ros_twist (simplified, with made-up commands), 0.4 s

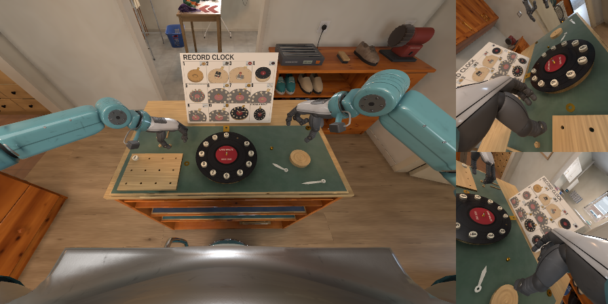R 472 -234 177, 1 0 -100, 86 51 1, 47, tips 15 5 124, 15 89 124, 6 43 74. L 490 200 92, 3 -4 -100, -57 82 -5, 48, tips 15 -15 124, 24 -78 125, 6 -78 125. Base. Head 0 55. Camera 121 0 551, 57 0 -82, 0 -100 0

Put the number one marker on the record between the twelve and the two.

right_twist: {linear: {x: 0.000, y: 0.000, z: 0.000}, angular: {x: 0.00, y: 0.00, z: 0.00}}
right_gripper: {position: 0.047}
right_thumb: {thumb_x: 0.000, thumb_y: 0.000, thumb_z: 0.000}
right_index: {index_x: 0.000, index_y: 0.000, index_z: 0.000}
right_middle: {middle_x: 0.000, middle_y: 0.000, middle_z: 0.000}
left_twist: {linear: {x: -0.038, y: 0.232, z: 0.000}, angular: {x: 0.06, y: 0.02, z: -0.06}}
left_gripper: {position: 0.049}
left_thumb: {thumb_x: 0.000, thumb_y: 0.000, thumb_z: 0.000}
left_index: {index_x: 0.000, index_y: 0.000, index_z: 0.000}
left_middle: {middle_x: 0.000, middle_y: 0.000, middle_z: 0.000}
cmd_vel: {linear: {x: 0.000, y: 0.000}, angular: {z: 0.000}}
head: {pan: 0.00, tilt: 0.00}
